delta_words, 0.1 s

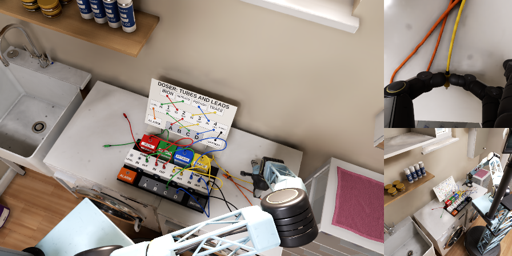R 381 1371 442, 3 100 7, 21 -8 97, 4, tips 0 -15 158, 30 109 169, 0 11 160, -30 110 168. Base. Camera 1401, 4 88 48, 100 -5 0

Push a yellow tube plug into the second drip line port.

R right 1 up 22 away 1 cw 5 tipleft 1 close 4t500508495i500498502m500485491r500497502 B500500500
